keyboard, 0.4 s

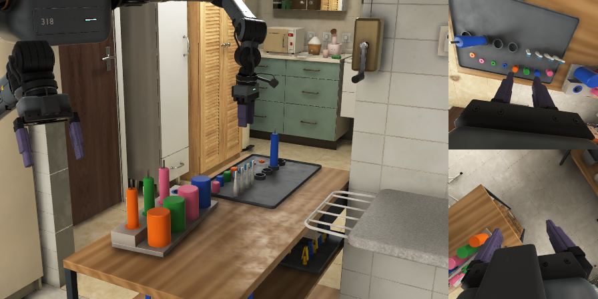R -338 325 1016, 25 89 -37, -80 -3 -60, 94. L 73 410 1666, 0 100 0, -45 0 -89, 40. Camera 619, 0 29 96, 100 -1 0

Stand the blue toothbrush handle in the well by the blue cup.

L> d61 f8 w73 e1
